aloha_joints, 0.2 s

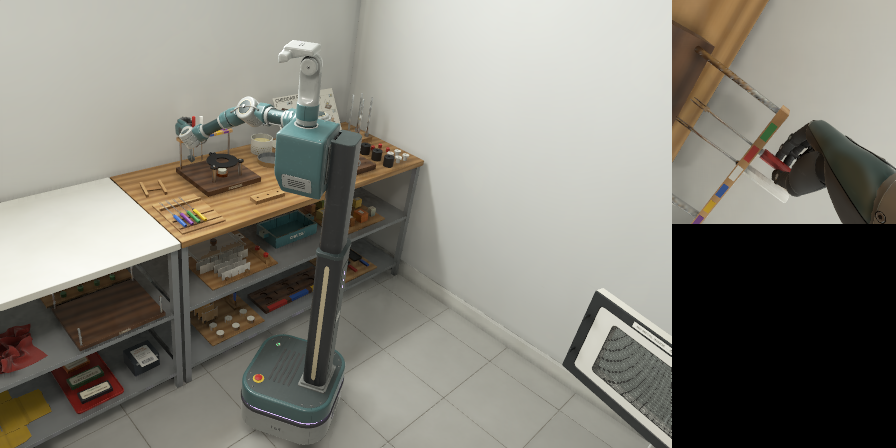R joints 84 23 -140 39 -151 60 -146, 749 -477 1024, -1 -100 -9, 99 0 -10, 12, tips 15 32 125, 21 59 126, 4 58 125, -12 56 122, -28 55 110. Torso joints 787. Base. Camera -476 1652 2037, 19 -83 -52, -95 -29 11
[1.473, 0.410, -2.439, 0.687, -2.630, 1.043, -2.543, 0.12, 0.015, 0.032, 0.125, 0.021, 0.059, 0.126, 0.004, 0.058, 0.125, -0.012, 0.056, 0.122, -0.028, 0.055, 0.110, 0.787, 0.000, 0.000, 0.000]

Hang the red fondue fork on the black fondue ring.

[1.459, 0.402, -2.439, 0.671, -2.630, 1.039, -2.539, 0.14, 0.015, 0.031, 0.125, 0.021, 0.060, 0.126, 0.004, 0.060, 0.125, -0.012, 0.057, 0.122, -0.028, 0.055, 0.110, 0.787, 0.000, 0.000, 0.000]
